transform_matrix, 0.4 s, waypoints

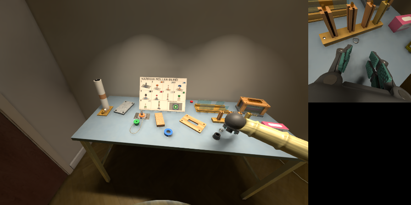R 520 -640 61, 35 -60 -72, -87 -50 0, 50. Head -11 34. Camera 138 -18 608, 81 -16 -56, -19 -98 0
matrix: 0.360 -0.866 0.348 0.520 -0.628 -0.501 -0.596 -0.640 0.690 -0.004 -0.724 0.061; gripper: 0.050
head: -0.191 0.592

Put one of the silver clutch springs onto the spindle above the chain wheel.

matrix: 0.373 -0.855 0.360 0.542 -0.620 -0.518 -0.589 -0.622 0.690 -0.004 -0.724 0.060
